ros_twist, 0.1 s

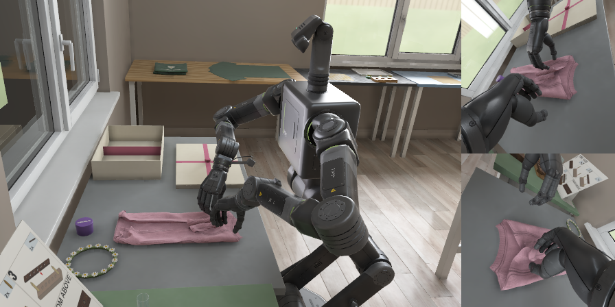R 312 -13 56, 4 6 -100, 51 86 7, 32, tips 15 24 124, 21 70 125, 4 70 125, -13 71 121, -28 73 109. L 286 148 97, 4 -6 -100, -58 81 -7, 35, tips 15 -22 124, 21 -71 125, 4 -72 125, -13 -73 121, -28 -75 109. Base. Camera 475 1173 812, -16 -90 -41, -99 15 5

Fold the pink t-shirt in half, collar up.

right_twist: {linear: {x: -0.066, y: -0.050, z: -0.019}, angular: {x: 0.06, y: -0.02, z: -0.43}}
right_gripper: {position: 0.032}
right_thumb: {thumb_x: 0.000, thumb_y: 0.000, thumb_z: 0.000}
right_index: {index_x: 0.000, index_y: 0.000, index_z: 0.000}
right_middle: {middle_x: 0.000, middle_y: 0.000, middle_z: 0.000}
right_ring: {ring_x: 0.000, ring_y: 0.000, ring_z: 0.000}
right_little: {little_x: 0.000, little_y: 0.000, little_z: 0.000}
left_twist: {linear: {x: -0.042, y: -0.055, z: -0.062}, angular: {x: -0.02, y: -0.05, z: 0.29}}
left_gripper: {position: 0.032}
left_thumb: {thumb_x: -0.001, thumb_y: -0.038, thumb_z: 0.000}
left_index: {index_x: 0.000, index_y: 0.014, index_z: -0.002}
left_middle: {middle_x: -0.010, middle_y: 0.012, middle_z: 0.000}
left_ring: {ring_x: 0.000, ring_y: 0.000, ring_z: 0.000}
left_little: {little_x: 0.000, little_y: 0.000, little_z: 0.000}
cmd_vel: {linear: {x: 0.000, y: 0.000}, angular: {z: 0.00}}
